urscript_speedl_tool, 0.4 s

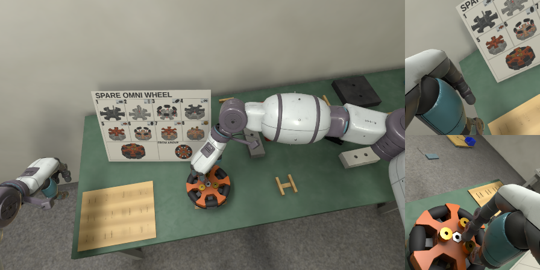R -11 800 316, -3 100 -2, -78 -4 -63, 0, tips 8 46 153, 35 70 156, 9 56 87. L -438 698 243, 0 100 0, 13 0 -99, 14, tips 21 -34 153, 23 -82 155, 8 -54 93. Base. Camera 1687, -3 86 51, 100 3 0

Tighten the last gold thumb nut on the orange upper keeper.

speedl(in_tool([0.000, 0.000, 0.000, 0.00, 0.00, 0.00]), a=5) # right
rq_move(255) # right
set_thumb([0.016, -0.004, -0.003]) # right
set_index([-0.015, 0.006, -0.002]) # right
set_middle([0.000, 0.000, 0.000]) # right
speedl(in_tool([0.000, 0.000, 0.000, 0.00, 0.00, 0.00]), a=5) # left
rq_move(225) # left
set_thumb([0.000, 0.000, 0.000]) # left
set_index([0.000, 0.000, 0.000]) # left
set_middle([0.000, 0.000, 0.000]) # left
set_base([0.000, 0.000, 0.000])
